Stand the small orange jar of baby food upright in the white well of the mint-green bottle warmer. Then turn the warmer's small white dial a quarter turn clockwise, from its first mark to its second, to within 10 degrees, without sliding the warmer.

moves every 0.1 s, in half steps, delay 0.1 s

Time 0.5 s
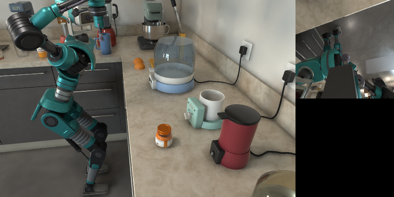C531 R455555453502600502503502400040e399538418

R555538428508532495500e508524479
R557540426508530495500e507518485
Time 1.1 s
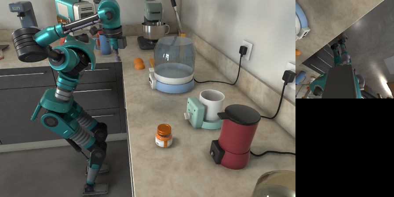C531 R474568429508599510468512406040e405546412

R557540426508532497500
R558540423508530497500
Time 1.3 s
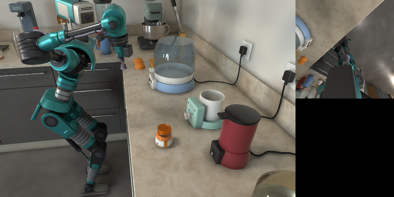C531 R480573421509599512457515411040e408549410

R558540423508530497500e543530485
R557540426508532497500
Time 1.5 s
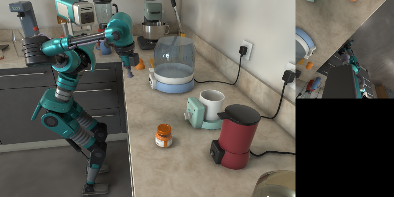C531 R486577412511598515447518417040e413552408

R557540426508532497500
R559538425510532499500
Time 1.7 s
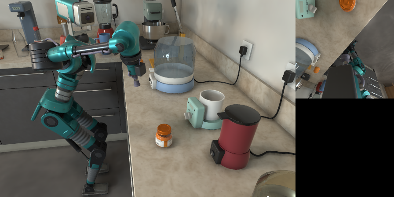C531 R492582404514598517438521425040e419554407

R558540423510532499500
R558540423510530499500
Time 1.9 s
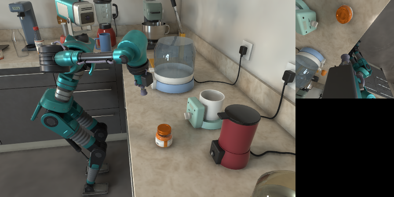C531 R499586396515597519429524434040e426556408

R555544432510530499500
R554550442510530499500
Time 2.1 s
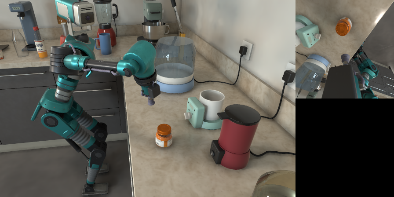C531 R505591388517596522422526444040e434559409

R543552463508522497500
R529552490504514498500
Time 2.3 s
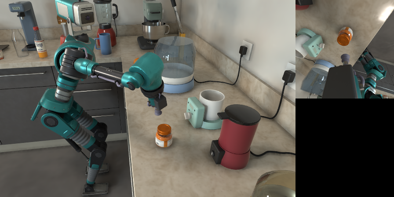C531 R509597384519595523417528452040e441562410

R514536503502508498500
hold
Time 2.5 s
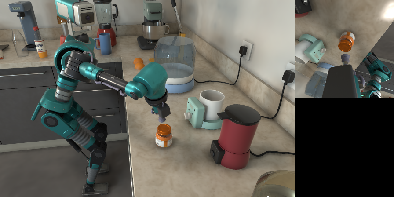C531 R511602384520595524416529455040e442564410

R502502500
hold
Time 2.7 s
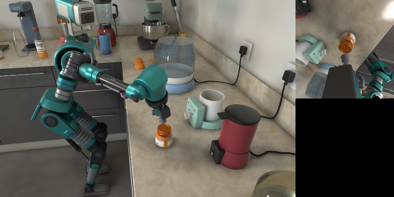C531 R511602384520595524416529455040e442564410

R500500500
hold
hold
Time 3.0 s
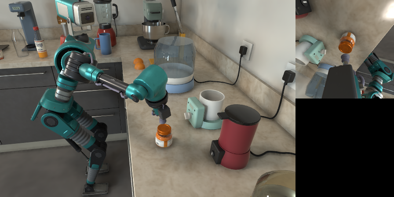C531 R511602384520595524416529455040e442564410

R505520508500500500460
R507540516
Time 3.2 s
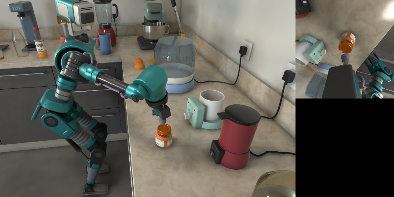C531 R511604385520595523416529455040e441564410

R507542516
R507534514
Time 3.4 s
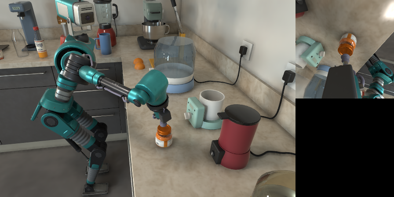C531 R512608386520595523416529455000e441566409

R507526510
R504520506
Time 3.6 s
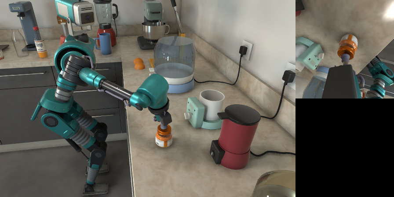C531 R513611388520595524416529455000e441566409

R502520504
R502520504
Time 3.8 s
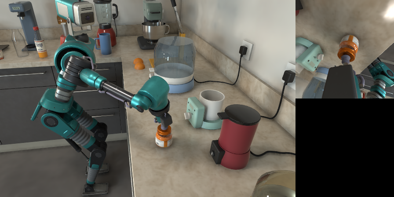C531 R513613388521595523416529455000e441567409

hold
R500512498
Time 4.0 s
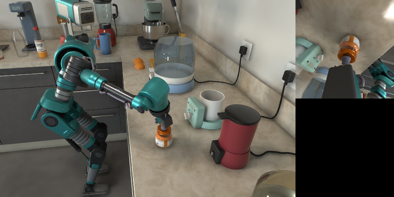C531 R514614389521595523416529455000e441567409

R500510498
hold
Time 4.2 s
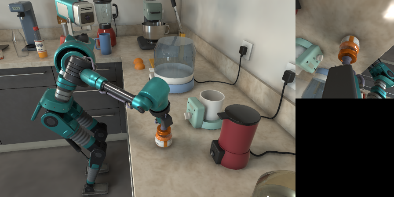C531 R514614388520595523416529455000e441567409

R500506500
R500482498502502500500
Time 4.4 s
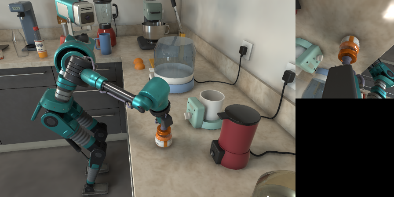C531 R514614388520595523416528455000e441567409

R502452500502506498500
R507422510502514498500
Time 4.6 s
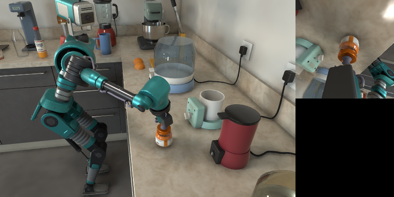C531 R514609388521595523415529457000e441565409

R513410519504522498500
R522426528504530496500
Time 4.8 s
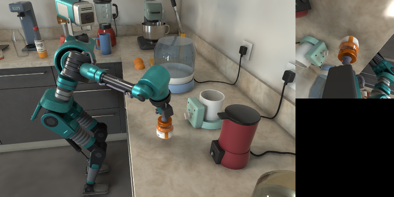C531 R515599390523595522412530464000e441561411

R527446536504534496500
R529460538504536496500
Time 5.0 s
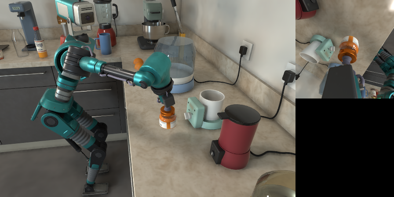C531 R518593394527594519408531476000e441557412

R531466540504536494500
R533470540504536494500
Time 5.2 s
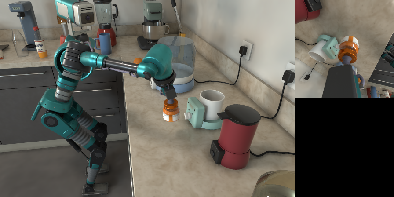C531 R522590399531594516406533490000e441554413

R531472540502538494500
R531474540502538494500
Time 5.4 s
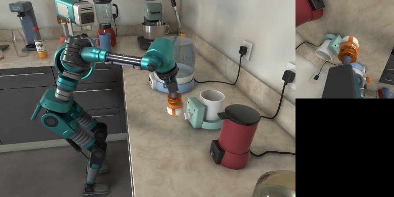C531 R525587403535593512406535503000e441551415

R531474540502536494500
R531474540502536494500
